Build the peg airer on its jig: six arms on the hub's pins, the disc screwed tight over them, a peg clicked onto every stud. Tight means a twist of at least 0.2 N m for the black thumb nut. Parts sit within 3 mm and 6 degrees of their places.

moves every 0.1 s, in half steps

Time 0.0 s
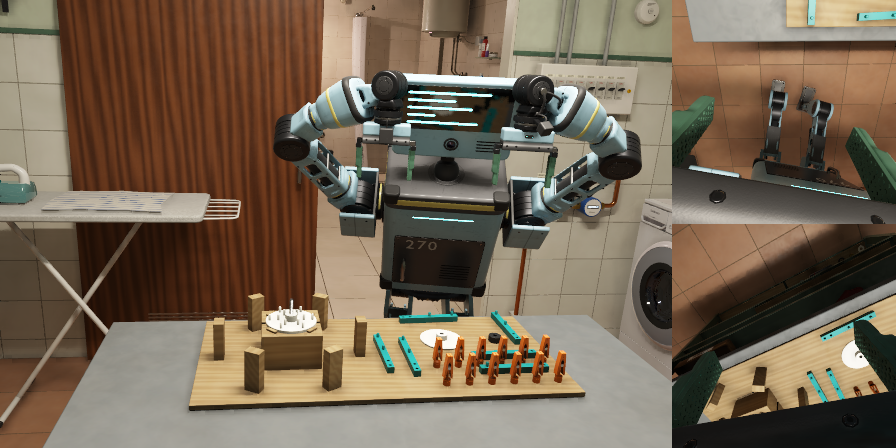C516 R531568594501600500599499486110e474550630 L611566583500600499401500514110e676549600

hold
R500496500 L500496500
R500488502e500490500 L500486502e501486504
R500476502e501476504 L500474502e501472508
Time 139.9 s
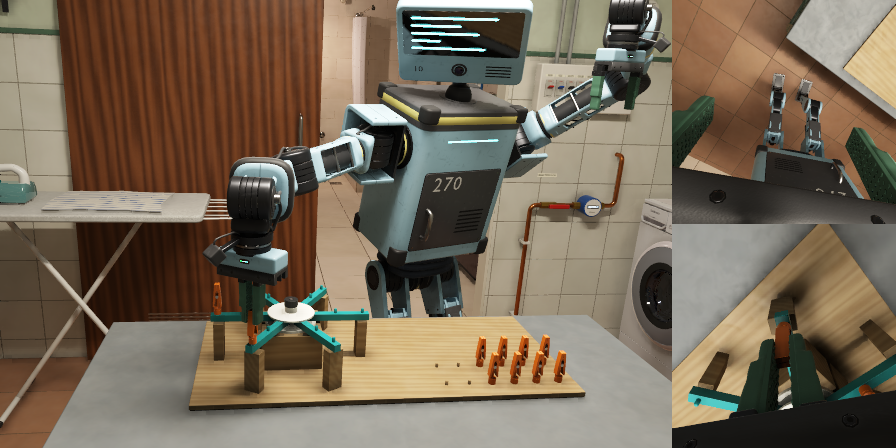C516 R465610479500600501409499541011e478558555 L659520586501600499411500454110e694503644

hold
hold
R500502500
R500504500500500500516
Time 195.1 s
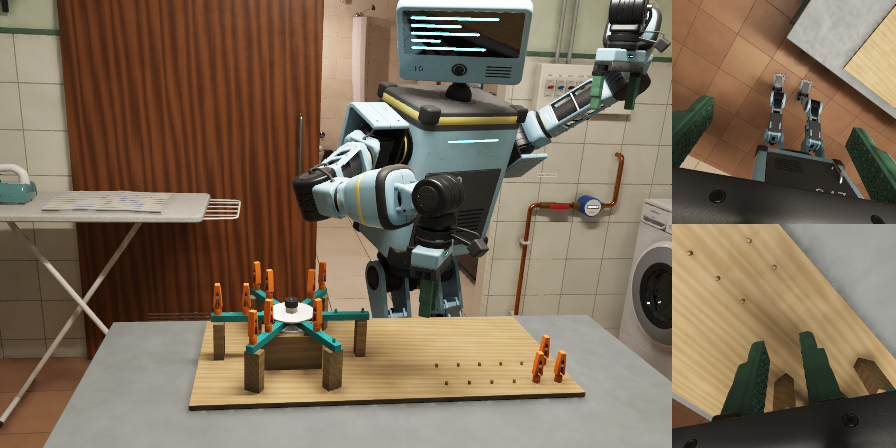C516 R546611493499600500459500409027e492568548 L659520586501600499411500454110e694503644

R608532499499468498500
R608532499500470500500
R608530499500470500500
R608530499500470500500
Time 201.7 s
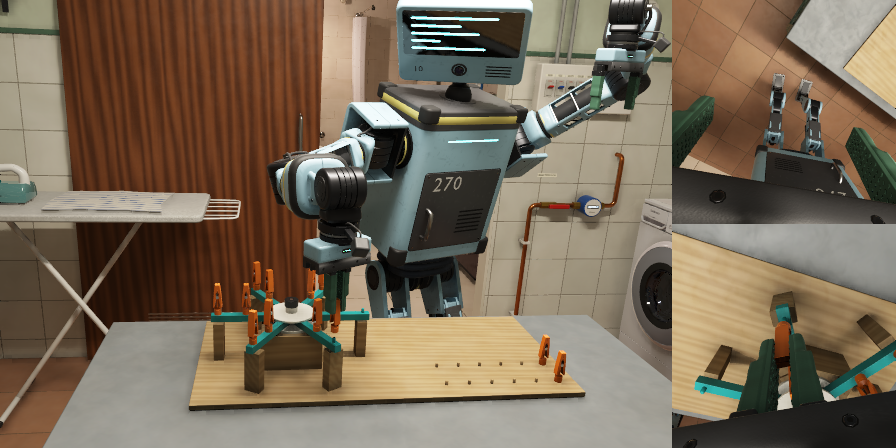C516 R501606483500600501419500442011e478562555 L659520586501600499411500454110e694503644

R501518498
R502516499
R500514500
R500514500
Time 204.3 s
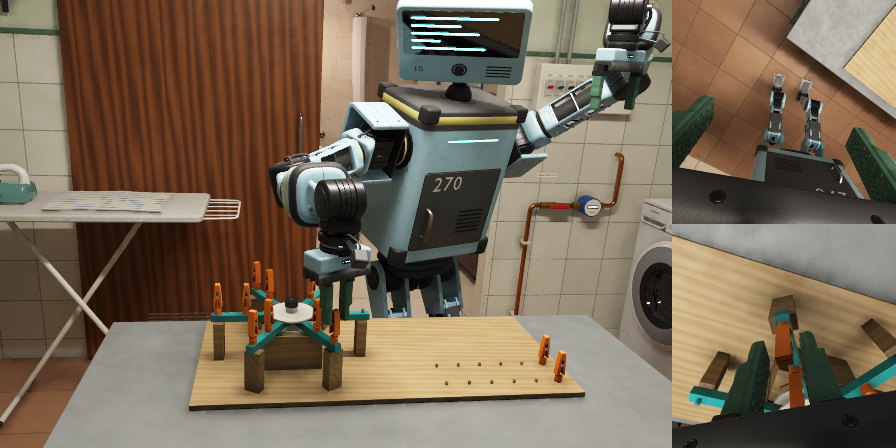C516 R501609482500600501418500442027e479563555 L659520586501600499411500454110e694503644

R502458501
R509462502500498500500
R524472506500492500500
R542482511500486500500
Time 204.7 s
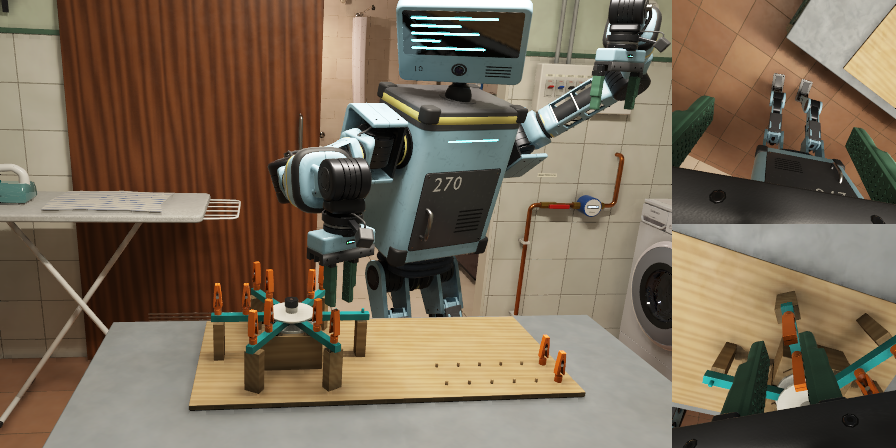C516 R503601483500600501420500440027e479561554 L659520586501600499411500454110e694503644

R567492519500480500500
R589500523500476500500
R598508525500474500500
R601514526500472500500
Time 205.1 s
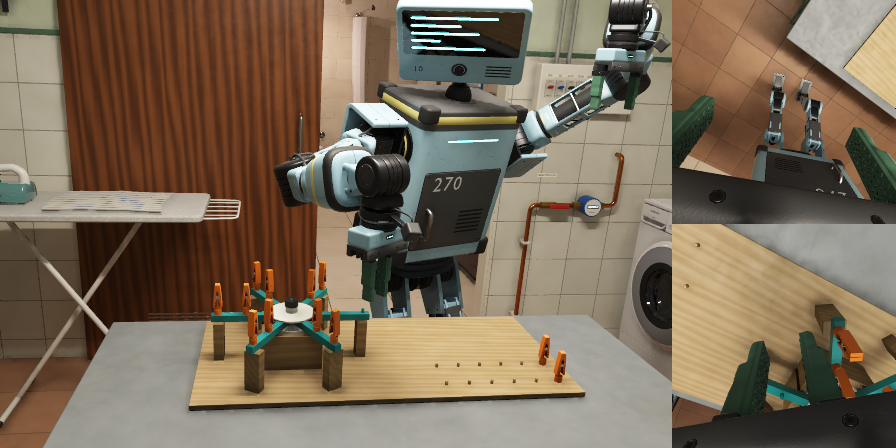C516 R521601487499600500431500427027e483562552 L659520586501600499411500454110e694503644

R603520528500470500500
R605524527500470500500
R604526525502470499500
R605528527501470498500
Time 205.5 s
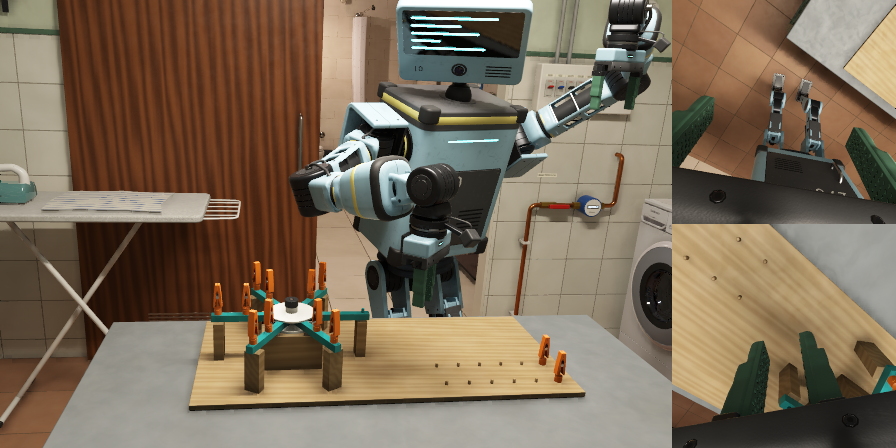C516 R543606493499600500449500414027e492566548 L659520586501600499411500454110e694503644

R605532527499470498500
R604534525500470500500
R604532525500470500500
R603532528500472500500
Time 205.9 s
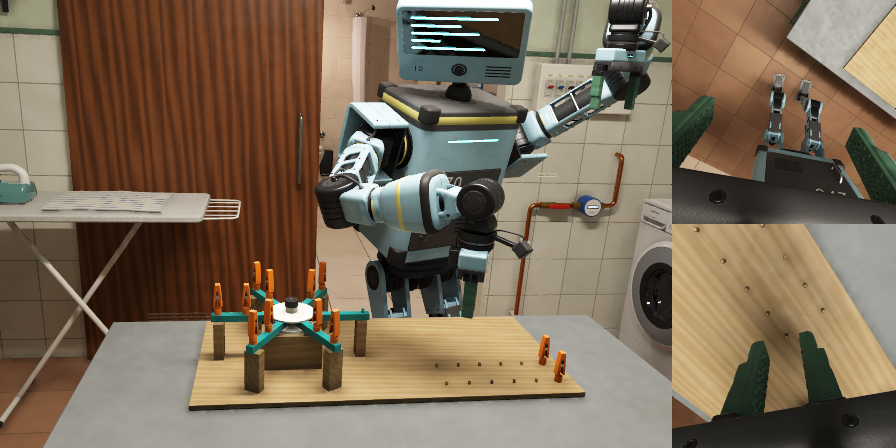C516 R566613499499600501470500404027e506571544 L659520586501600499411500454110e694503644

R603532528500472500500
R605532527499470498500
R602530526499470498500
R601528526500472500500
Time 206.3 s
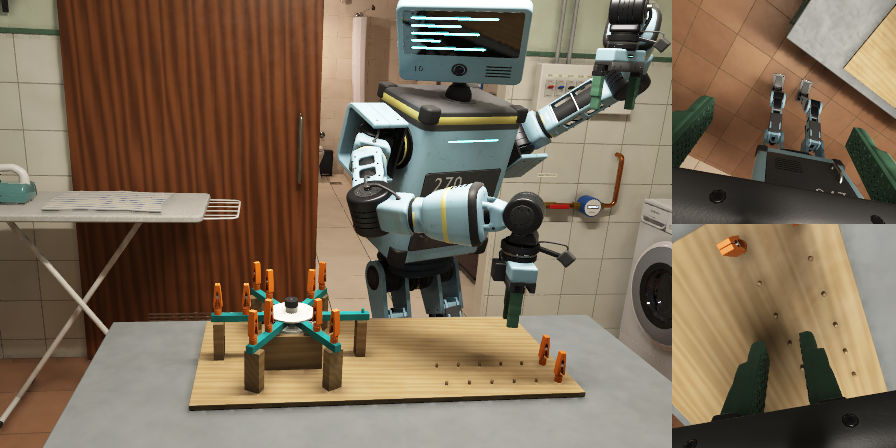C516 R589620505500600501492501400027e523574543 L659520586501600499411500454110e694503644

R591526523500474500500
R576522519499478498500
R554518514499486498500
R531514508500492500500
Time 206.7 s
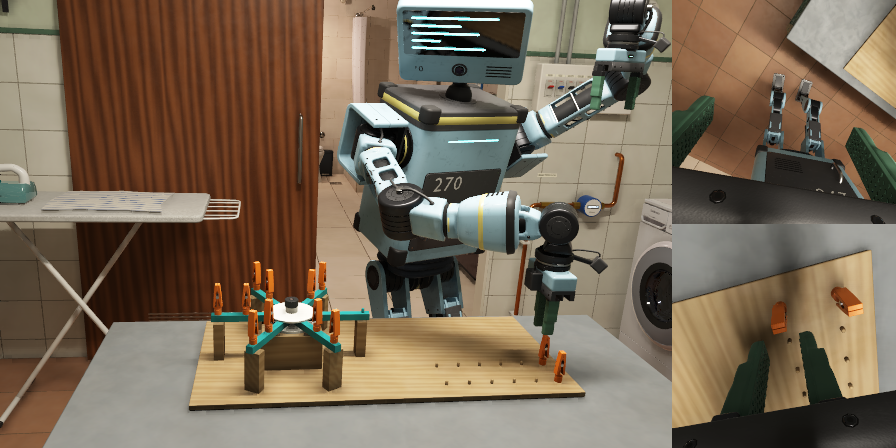C516 R606625509500600501508501400027e538575544 L659520586501600499411500454110e694503644

R513508503
hold
hold
R501514502
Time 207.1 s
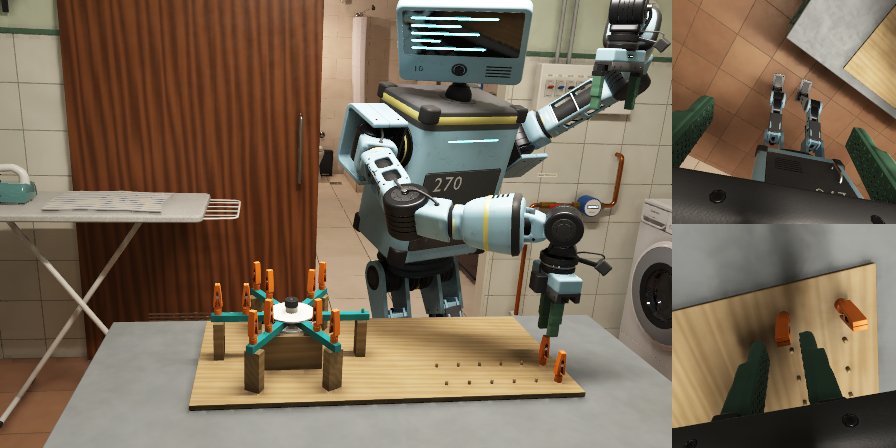C516 R607626509500600501510501400027e539575544 L659520586501600499411500454110e694503644

R501528502500502500500
R499534502
R500530500
R500522500
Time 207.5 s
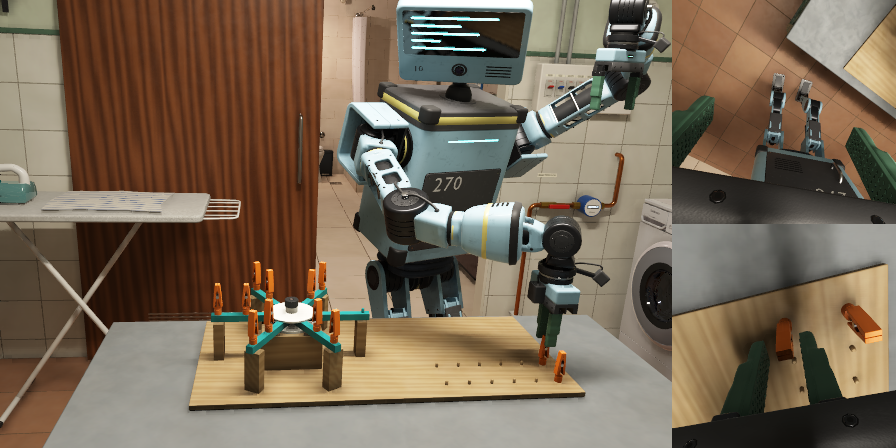C516 R607632509499600501509501400027e540578545 L659520586501600499411500454110e694503644

R500514500
hold
R500502500
R500500500500500500473
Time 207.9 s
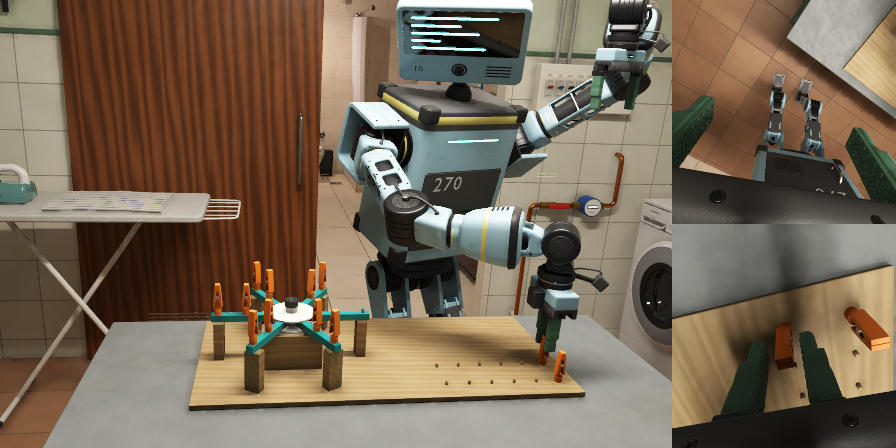C516 R607634509499600501509501400027e540578545 L659520586501600499411500454110e694503644

hold
hold
hold
hold
hold
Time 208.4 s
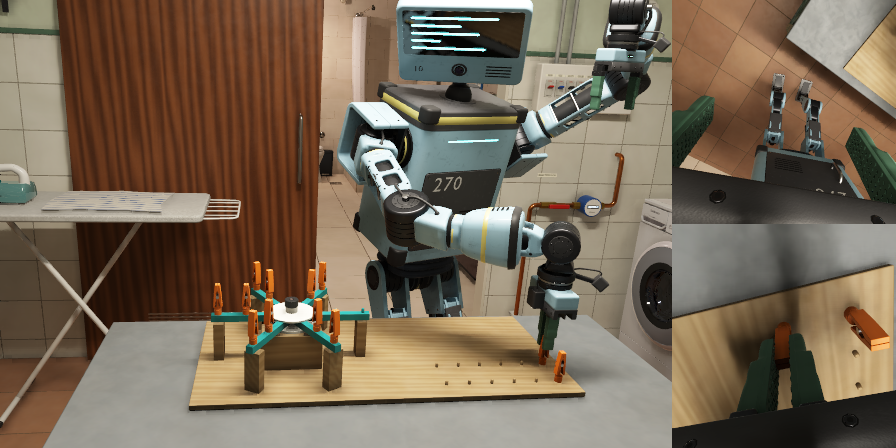C516 R607634509499600501509501400011e540578545 L659520586501600499411500454110e694503644

R500482500
R498466501
R488458501
R473460501
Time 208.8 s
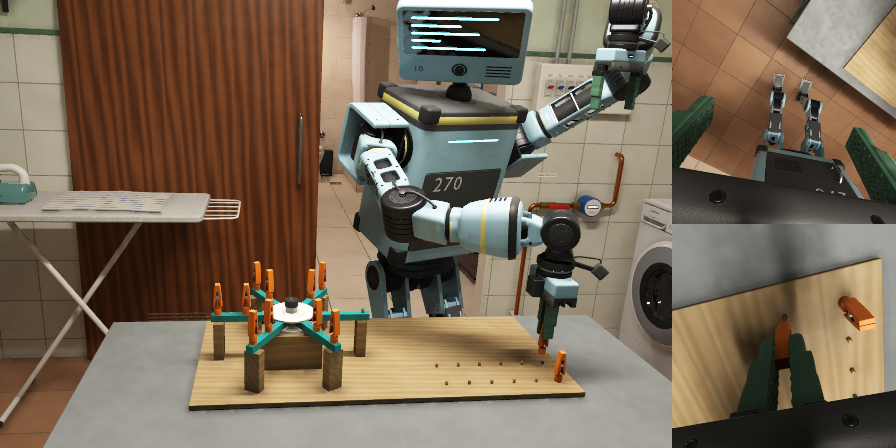C516 R606627510500600501509501400011e538576544 L659520586500600499411500454110e694503644

R451462501
R428462501
R407466503
R397468503500500500500
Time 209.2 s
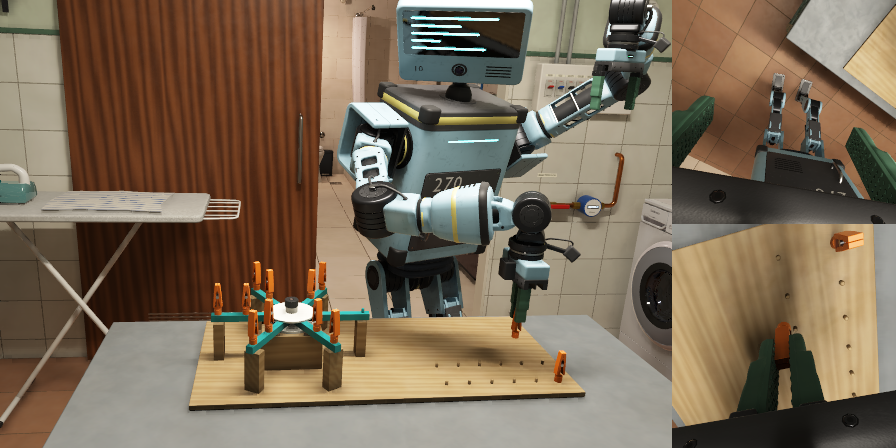C516 R589619510500600500509500400011e523574543 L659520586500600499411500454110e694503644

R391470503
R391470503
R393474504
R393474504
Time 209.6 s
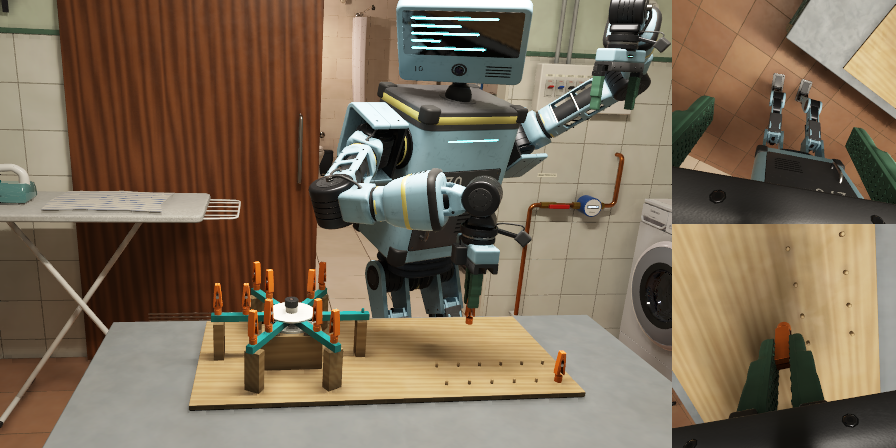C516 R566613511500600500509500400011e501571546 L659520586500600499411500454110e694503644

R393476502
R391478503
R391480503
R391480503
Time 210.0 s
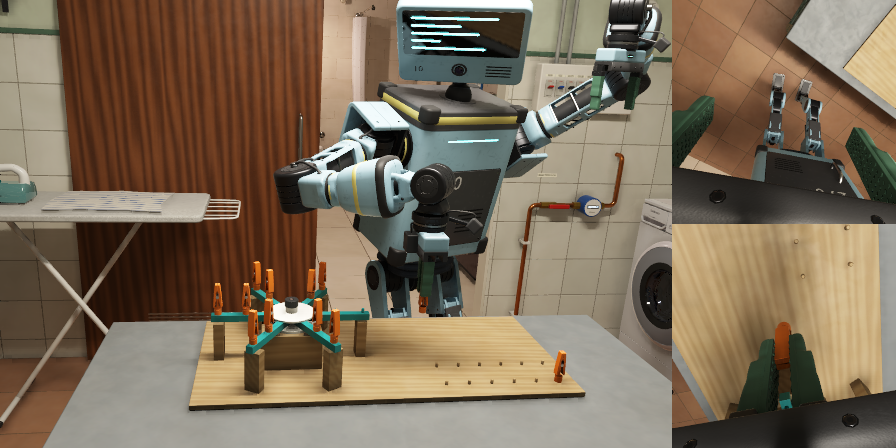C516 R542608512500600500509500400011e482566553 L659520586500600499411500454110e694503644

R393484504
R393486504
R393488502
R395492504
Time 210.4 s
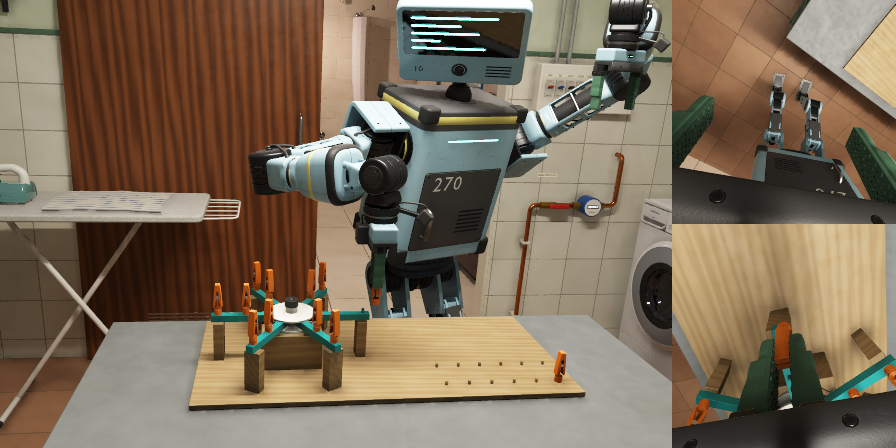C516 R519605513500600500509500400011e466560565 L659520586500600499411500454110e694503644

R403496502
R416498502
R440500502
R465500501
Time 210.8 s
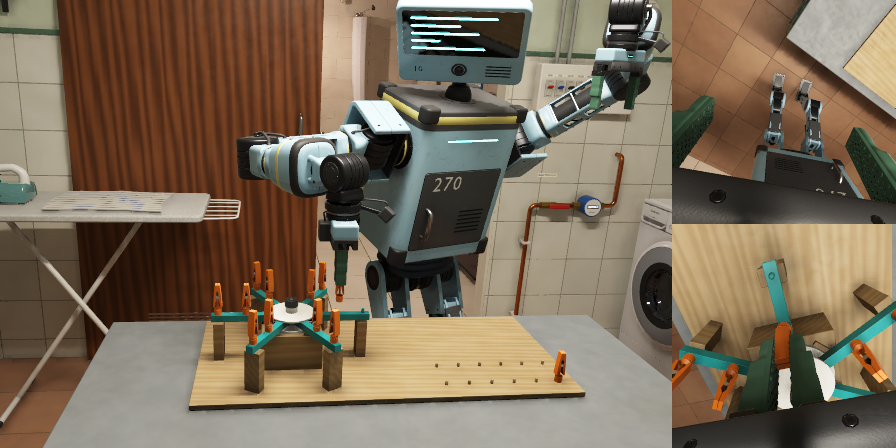C516 R503605513500600500509500400011e458554575 L659520586501600499411500454110e694503644

R485500500
R496500499
hold
hold
R502508501500498500500
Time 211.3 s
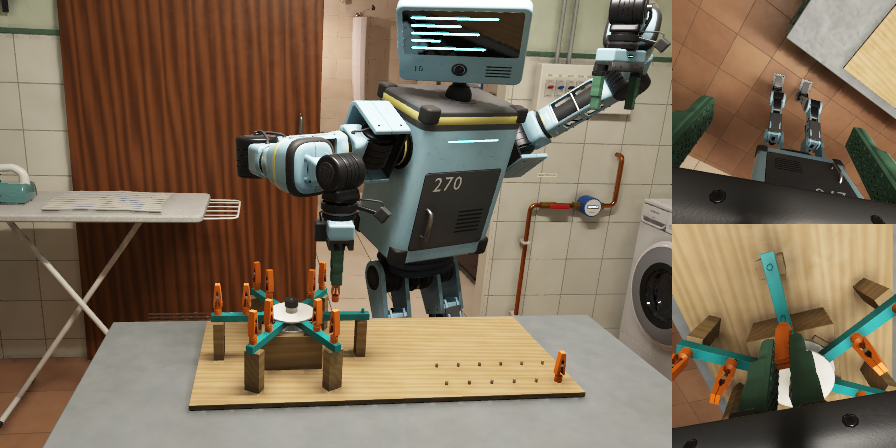C516 R502605513500600500509500400011e457553576 L659520586501600499411500454110e694503644

R506514500500496500500
R504518501
R502518499
R500516500
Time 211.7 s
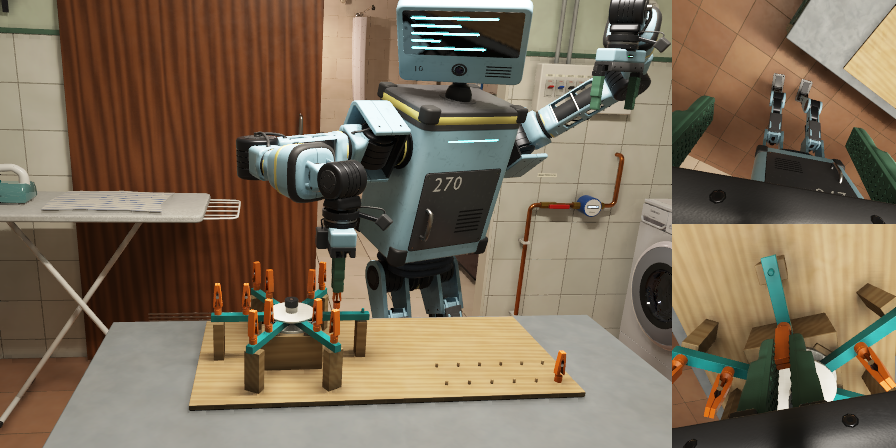C516 R502609513500600501510501401011e457554575 L659520586501600499411500454110e694503644

R500514500
R500514500
R500516500
R500520500
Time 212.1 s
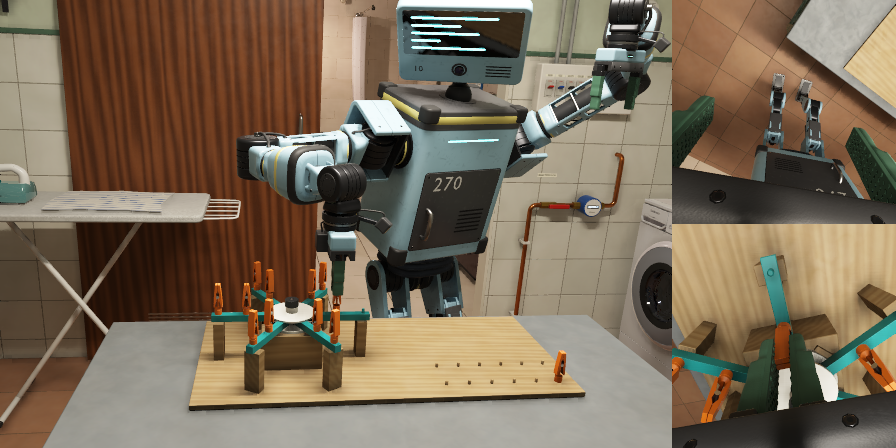C516 R502610514500600500510500401011e457554575 L659520586500600499411500454110e694503644

R500522500
hold
hold
R500504500
R500494500
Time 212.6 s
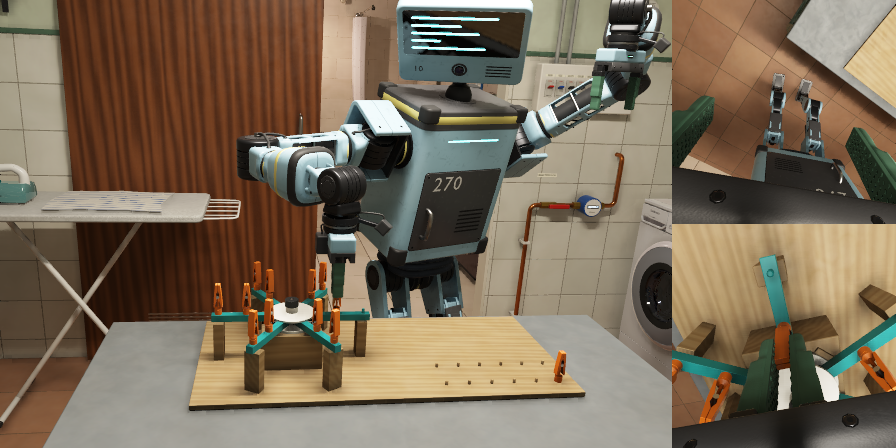C516 R502611514500600500510500401011e457554575 L659520586500600499411500454110e694503643

hold
R500494500
hold
hold
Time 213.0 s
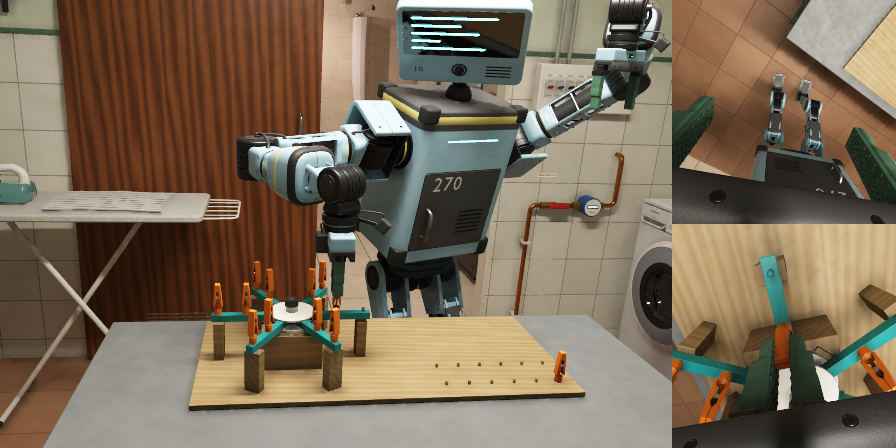C516 R502610513500600500510501401011e457554575 L659520586501600499411500454110e694503644

hold
R500502500
R500506500500500500516
hold
hold
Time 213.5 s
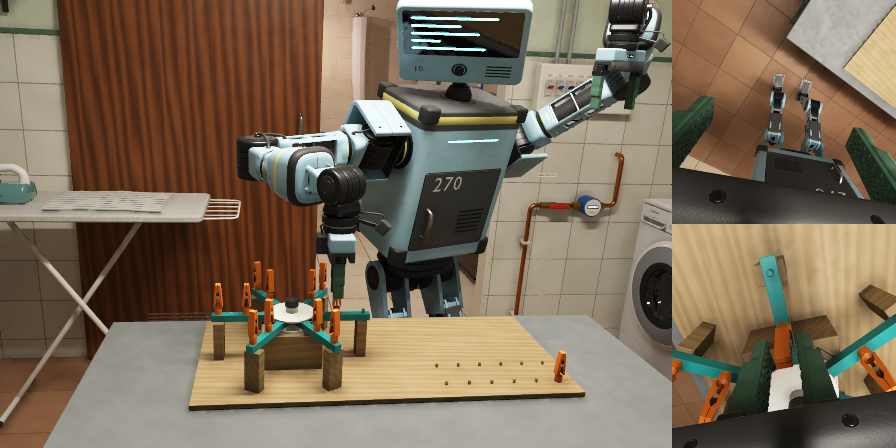C516 R502611513500600500510500401027e457554575 L659520586501600499411500454110e694503644

hold
hold
hold
R502484499
R508464500
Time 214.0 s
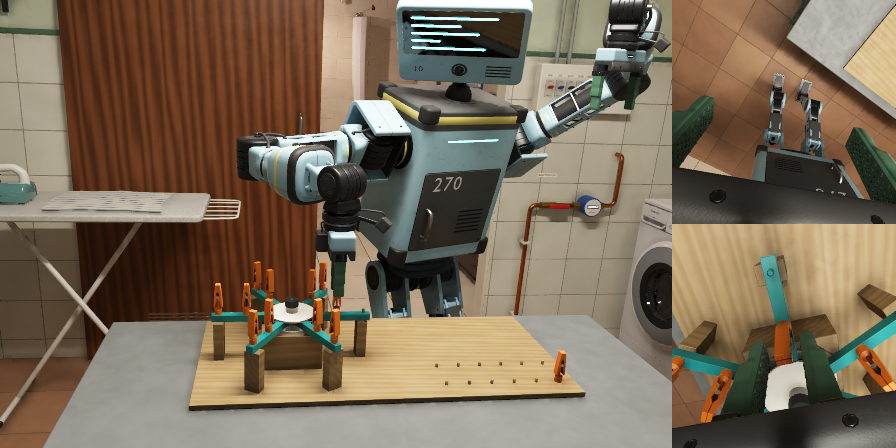C516 R503609513500600501510501401027e457554575 L659520586501600499411500454110e694503644

R524450496
R543448492
R567458488
R585474483
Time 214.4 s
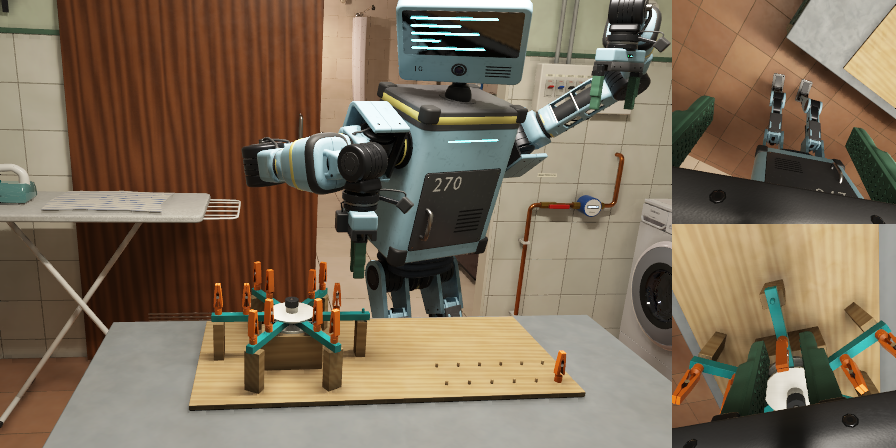C516 R514599511500600500511500401027e462557569 L659520586501600499411500454110e694503644

R596490480
R602502480
R605512482e574522444
R607520481
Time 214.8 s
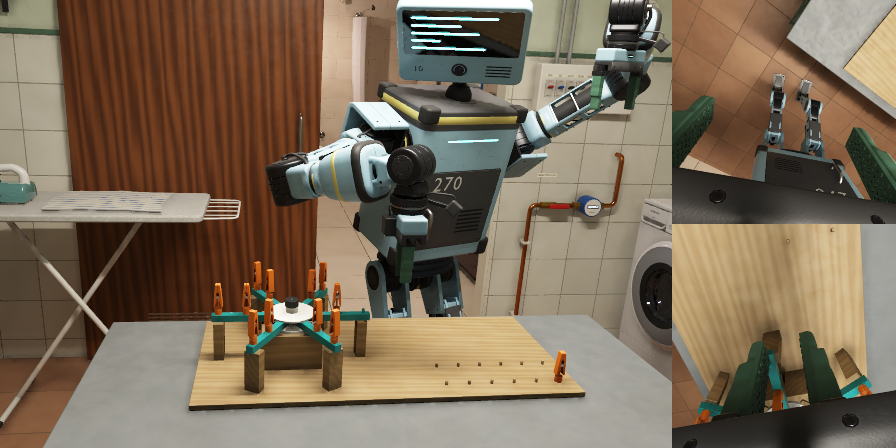C516 R536600507500600501510501401027e477563556 L659520586501600499411500454110e694503644

R607526481
R605532482
R606534479
R606536479
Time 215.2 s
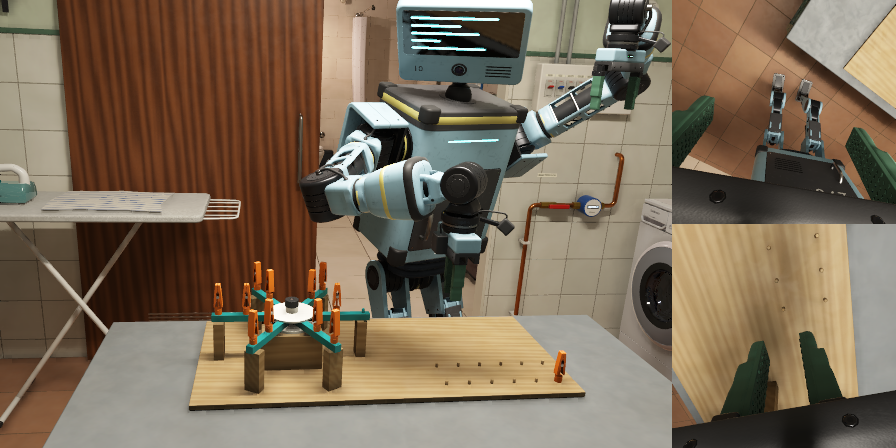C516 R559607502499600501510501401027e496568547 L659520586501600499411500454110e694503644

R605536482
R605536482
R605536482
R607536481
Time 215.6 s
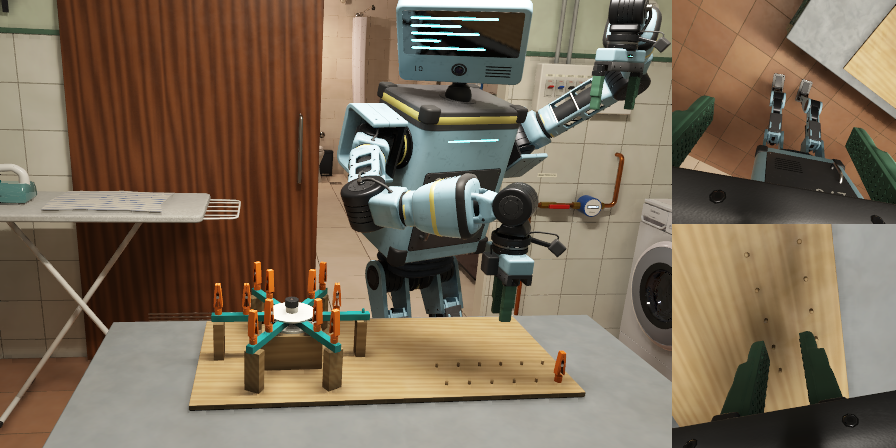C516 R582615498499600501510501401027e518571542 L659520586501600499411500454110e694503644

R606536479
R604536480
R591534483
R575532486
